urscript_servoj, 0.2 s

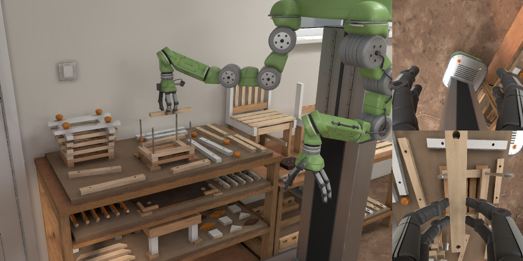R joints 44 15 61 33 124 146 -13, 450 -545 246, 0 6 -100, -1 100 6, 22, tips 18 -19 146, 18 19 146, -18 18 146, -18 -19 146. L joints -2 -48 38 116 130 135 -118, 265 190 110, 0 0 -100, 34 -94 0, 126, tips 18 74 147, 18 -74 147, -18 -74 147, -18 74 147. Torso joints 788. Base. Camera 1238 1080 770, -47 -82 -33, -87 50 1
servoj([0.7750, 0.2686, 1.0721, 0.5750, 2.1609, 2.5556, -0.2276]) # right
rq_move(211) # right
set_thumb([0.018, -0.019, 0.146]) # right
set_index([0.018, 0.019, 0.146]) # right
set_middle([-0.018, 0.018, 0.146]) # right
set_ring([-0.018, -0.019, 0.146]) # right
servoj([-0.0367, -0.8417, 0.6675, 2.0293, 2.2627, 2.3561, -2.0609]) # left
rq_move(0) # left
set_thumb([0.018, 0.074, 0.147]) # left
set_index([0.018, -0.074, 0.147]) # left
set_middle([-0.018, -0.074, 0.147]) # left
set_ring([-0.018, 0.074, 0.147]) # left
set_torso([0.788])
set_base([0.000, 0.000, 0.0000])

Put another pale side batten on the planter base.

servoj([0.7724, 0.3132, 1.0275, 0.5664, 2.1746, 2.5378, -0.2112]) # right
rq_move(240) # right
set_thumb([0.018, -0.001, 0.138]) # right
set_index([0.018, -0.007, 0.134]) # right
set_middle([-0.018, -0.009, 0.133]) # right
set_ring([-0.018, 0.009, 0.133]) # right
servoj([-0.0381, -0.8403, 0.6681, 2.0273, 2.2617, 2.3574, -2.0605]) # left
set_base([0.000, 0.000, -0.0001])
